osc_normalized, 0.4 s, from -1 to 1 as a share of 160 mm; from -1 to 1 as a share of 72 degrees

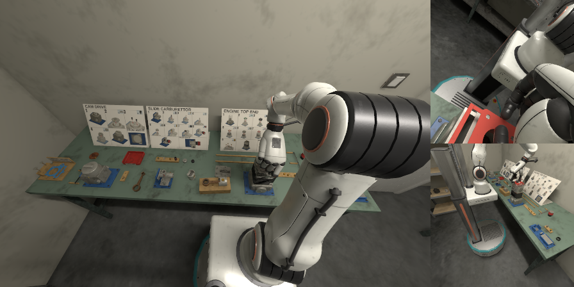R 393 -74 1038, 4 4 -100, -100 3 -4, 1, tips 25 52 154, 25 86 156, 9 63 92, -14 60 82, -31 58 74. Base. Head 3 49. Camera 18 160 1634, 65 3 -76, 5 -100 0

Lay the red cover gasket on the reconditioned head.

[-0.001, -0.003, -0.036, 0.004, 0.003, 0.000, 1.00, 0.000, 0.000, 0.000, 0.000, 0.000, 0.000, 0.000, 0.000, 0.000, 0.000, 0.000, 0.000, 0.000, 0.000, 0.000, 0.000, 0.000, 0.000, 0.000, 0.000]
